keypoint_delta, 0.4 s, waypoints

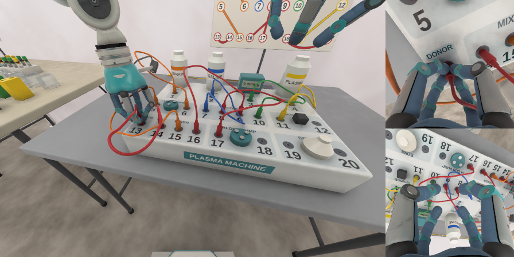R 153 17 228, -10 99 3, -80 -10 59, 40, tips 0 -26 123, 26 0 123, 0 27 123, -26 0 123. L -138 198 270, 10 99 -11, 98 -8 18, 5, tips 0 9 120, 10 0 120, 0 -10 121, -9 0 120. Base. Head 0 41. Camera 1052, 0 66 75, 100 0 0

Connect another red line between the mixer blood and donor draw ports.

R500500501504500497496499502t500500500i500500500m500500500r500500500 L500505501504500500496501498t500501500i501500500m500499500r499500500 B500500500
